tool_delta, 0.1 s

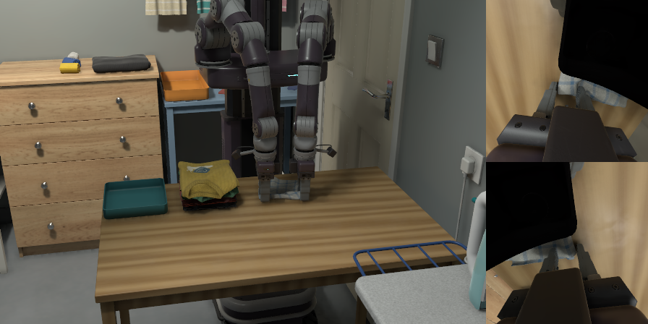R 61 775 1608, -1 100 1, 6 1 -100, 39. L 185 776 1615, 0 100 1, -6 -1 100, 39. Base. Camera 792, 0 38 92, 100 1 0

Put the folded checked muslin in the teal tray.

R501500502 L500500502500500500500 B500500500
